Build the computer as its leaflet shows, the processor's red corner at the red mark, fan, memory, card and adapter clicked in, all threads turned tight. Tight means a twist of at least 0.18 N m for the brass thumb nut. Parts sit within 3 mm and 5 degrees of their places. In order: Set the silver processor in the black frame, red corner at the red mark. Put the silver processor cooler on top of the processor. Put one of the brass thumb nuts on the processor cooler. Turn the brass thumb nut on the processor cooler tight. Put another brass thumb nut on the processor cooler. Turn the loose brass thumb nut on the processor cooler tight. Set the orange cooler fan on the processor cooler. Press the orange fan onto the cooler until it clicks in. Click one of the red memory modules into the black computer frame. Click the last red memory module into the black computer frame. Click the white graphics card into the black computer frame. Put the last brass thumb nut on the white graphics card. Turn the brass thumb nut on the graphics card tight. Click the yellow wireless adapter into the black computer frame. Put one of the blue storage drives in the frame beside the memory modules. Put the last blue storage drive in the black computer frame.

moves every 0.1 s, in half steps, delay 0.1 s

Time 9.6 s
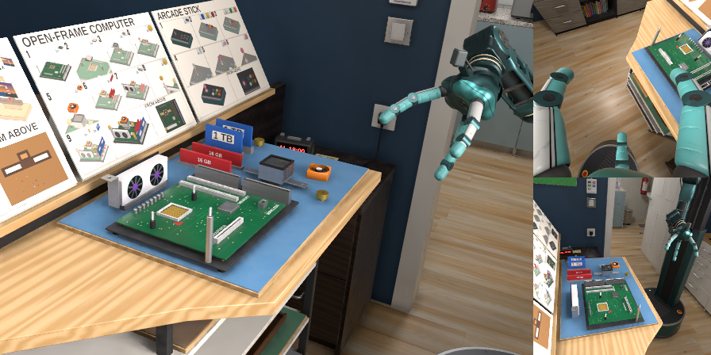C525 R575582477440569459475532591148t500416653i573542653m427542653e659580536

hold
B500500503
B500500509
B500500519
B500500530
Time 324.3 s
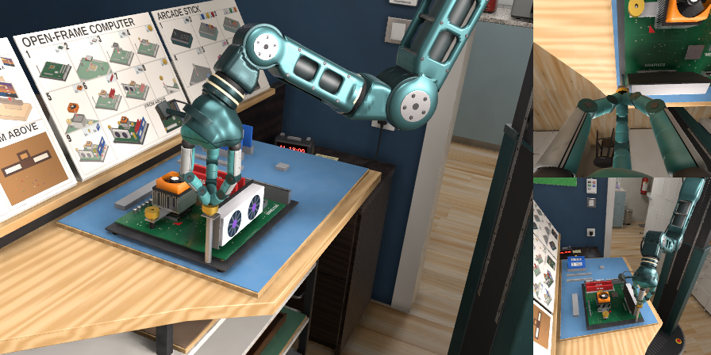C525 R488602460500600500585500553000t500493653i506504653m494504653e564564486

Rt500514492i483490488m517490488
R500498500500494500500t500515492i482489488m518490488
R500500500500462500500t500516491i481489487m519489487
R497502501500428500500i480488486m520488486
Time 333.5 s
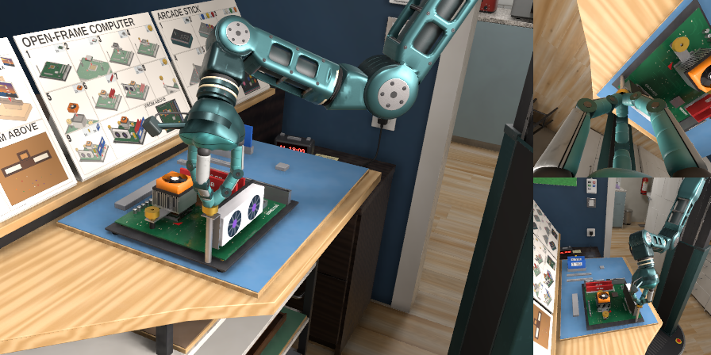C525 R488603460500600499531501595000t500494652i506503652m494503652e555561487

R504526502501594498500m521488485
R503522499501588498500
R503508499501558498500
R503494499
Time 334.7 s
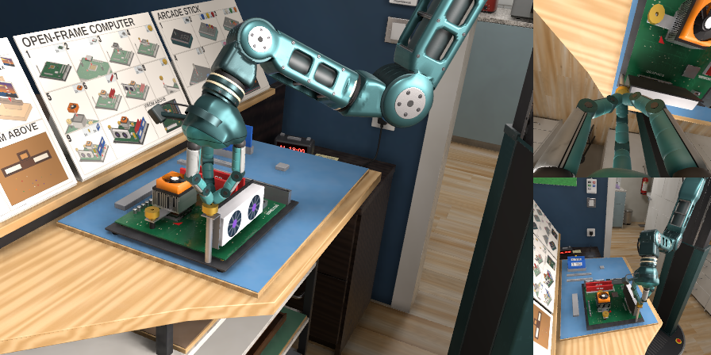C525 R489601460500600500561500580000t500494652i506503653m494503652e562563487

R500500500498408499500t500504498i494497497m506497497
R500500500498408499500t500504498i495497497m504497498
R499500502500408500500t500504498i495497497
R498502499500414500500i495497497
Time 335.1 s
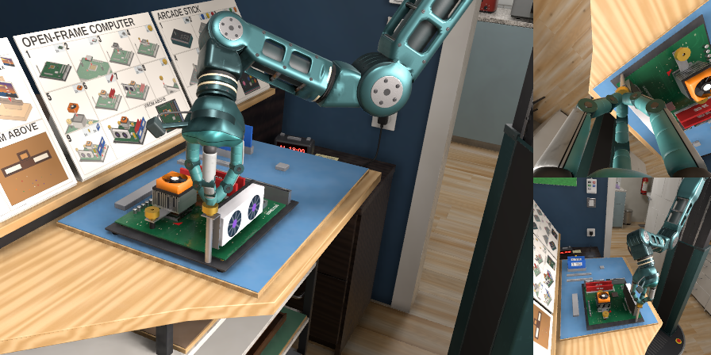C525 R489601460500600500497500600000t500493653i507504653m493504653e553560487

R498516499500446500500
R500530500500486500500
R502526501501536498500
R502528501501574498500t500510495i488493493m512493493
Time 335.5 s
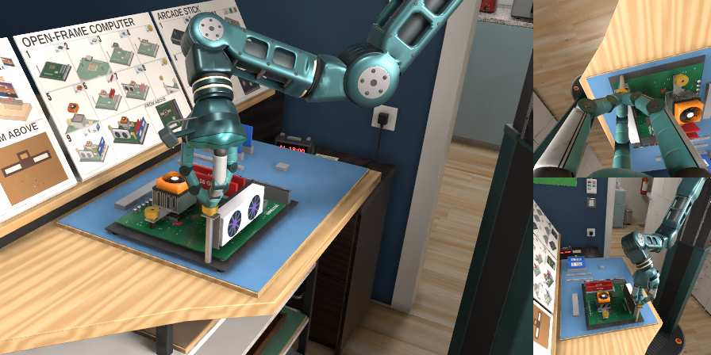C525 R488602460499600499469500595000t500493653i507504653m493504653e547556487

R502528501500592496500t500515491i481489487m519489487
R502526501500596496500t500518490i478488485m521488485
R502526501502598496500m521488485
R503526499501596498500
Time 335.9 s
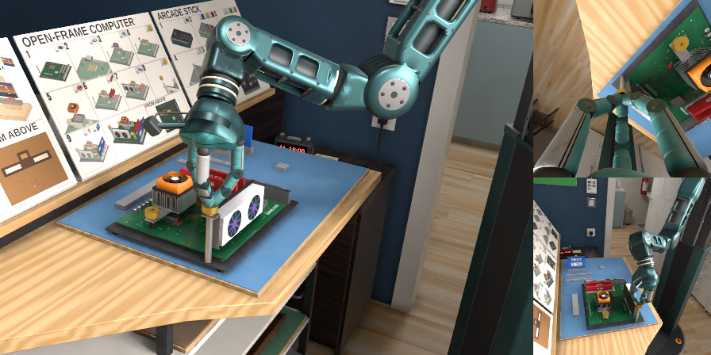C525 R488603460500600499540501592000t500494652i506503652m494503652e558562487

R504526500501596498500
R503522499501590498500
R503508499501558498500
R503494499499524497500
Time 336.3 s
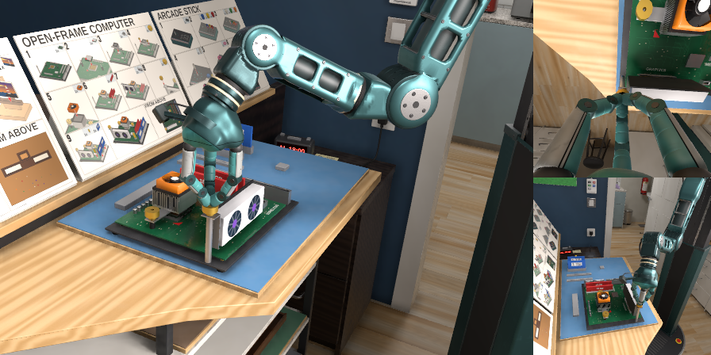C525 R488603460499600500582501557000t500494652i506503652m494503652e563564486

R503492499m521488485
R502492501i478488485
hold
hold
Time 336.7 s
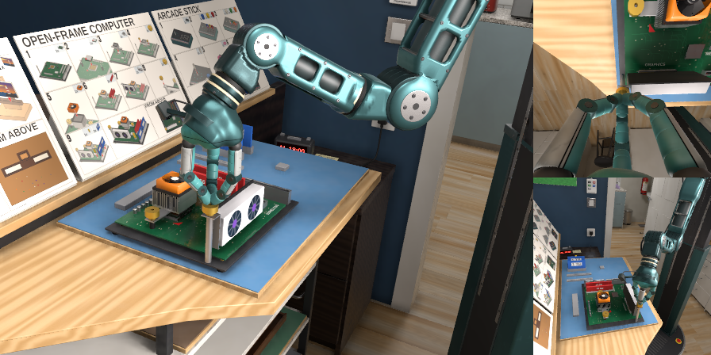C525 R488602460500600499585500553000t500494653i506503653m494503652e564564486

R498500499500462500500
R498500499500424500500
R497500501500408500500
R497500501500406500500t500515492i481489487m518489488
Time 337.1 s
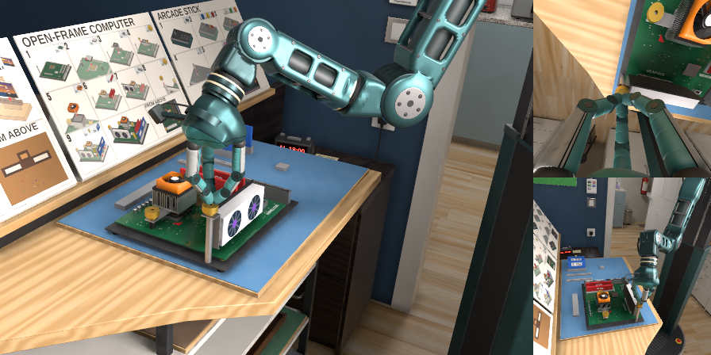C525 R489601460500600500562500579000t500494653i506503653m494503652e562563487

R497500501499406502500t500508496i490494494m510494495
R500500500497406501500t500504498i496497497m504497498
R500500500498406499500t500503497
R498502499500414500500
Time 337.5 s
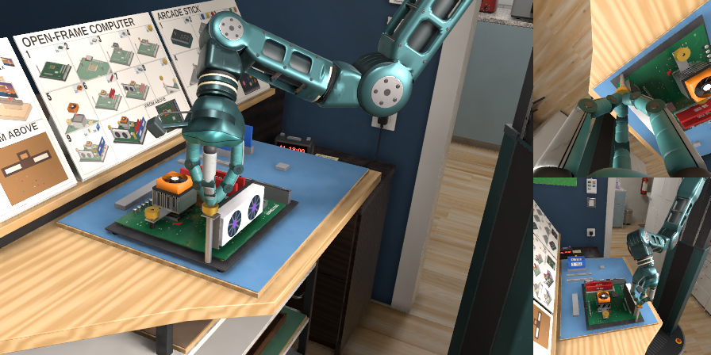C525 R489602460500600499497501600000t500493653i507504653m493504653e553560487

R498516499500446500500t500504498i495497497
R500530500501486498500
R502526501501534498500
R502526501501572498500t500510495i488493493m511493493
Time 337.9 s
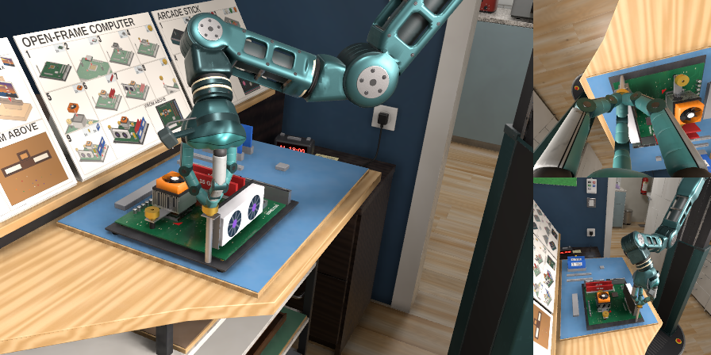C525 R488603460499600499474501597000t500492652i507504652m494504652e548557487

R502526501502592496500t500516491i481489487m518489487
R502526501502596496500t500518490i479488485m521488485
R502526501501596498500i479488485
R504526500501594498500
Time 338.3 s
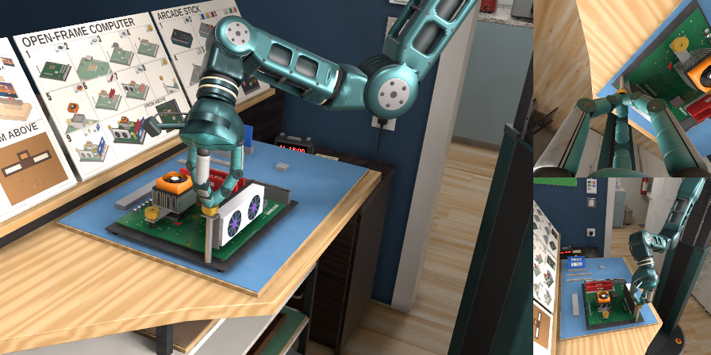C525 R488603460499600500531501595000t500493652i506504652m494503652e555561487

R504526500501594498500t500518491i478488486m521488486
R503522499499588497500
R503508499499558497500
R503494499
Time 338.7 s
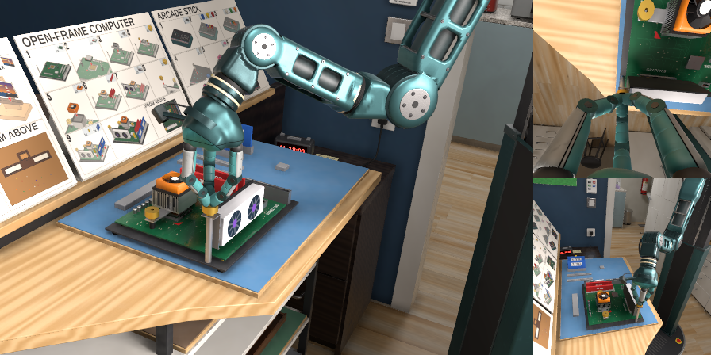C525 R488603461499600499581501559000t500494652i506503652m494503652e563564486

R503492499501506498500i478488485m521488485
hold
hold
hold
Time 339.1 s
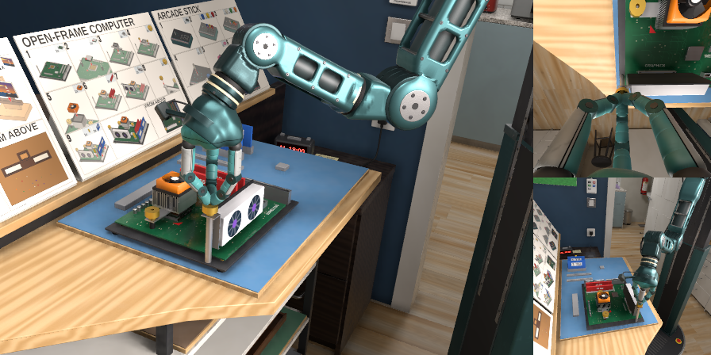C525 R488602460501600500584500555000t500494653i506503653m494503653e564564486

R500498500500464500500
R498500499500426500500
R497500501500408500500
R497500501500408500500
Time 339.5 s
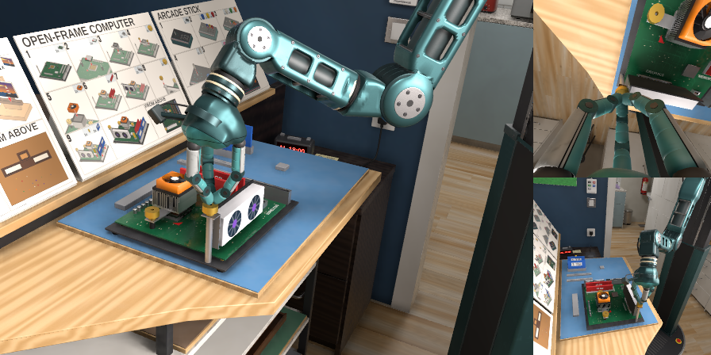C525 R489602460500600500553499585000t500494653i506503653m494503653e560563487

R500500500497408501500t500511494i486492491m514492491
R500500500498408499500t500504497i495497497m505497497
R500500500500408500500t500503497i496498497m504498497
R498502499500414500500
